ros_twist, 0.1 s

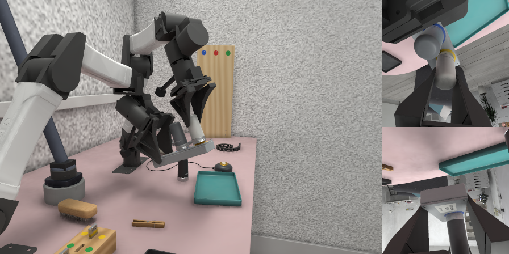R 255 76 109, 81 -20 -55, 21 98 -5, 64. L 334 72 215, 38 -14 -92, 70 68 19, 32. Camera 455 -573 317, -19 97 -18, 98 19 2

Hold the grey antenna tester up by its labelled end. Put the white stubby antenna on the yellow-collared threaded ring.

right_twist: {linear: {x: 0.000, y: 0.000, z: 0.000}, angular: {x: 0.03, y: -0.01, z: -0.01}}
right_gripper: {position: 0.053}
left_twist: {linear: {x: 0.000, y: 0.000, z: 0.000}, angular: {x: 0.81, y: -0.27, z: -1.94}}
left_gripper: {position: 0.022}
